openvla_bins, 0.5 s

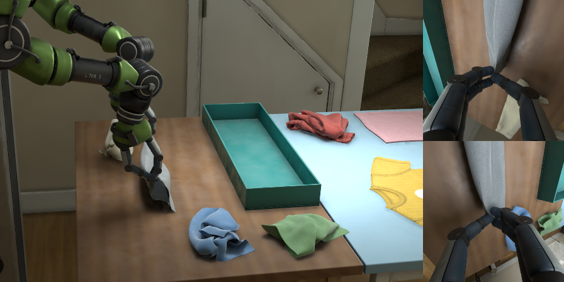R -143 76 1565, 35 84 42, 92 -39 0, 0, tips 0 -9 145, 12 3 147, -12 3 146. L -179 -15 1772, 35 83 43, -92 38 0, 0, tips 0 5 143, 12 -8 145, -12 -7 145. Base. Camera 788, 4 -92 -39

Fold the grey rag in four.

107 148 132 129 127 125 0 128 128 128 128 128 128 128 128 128 105 149 132 129 127 124 0 128 128 128 128 128 128 128 128 128 128 128 128
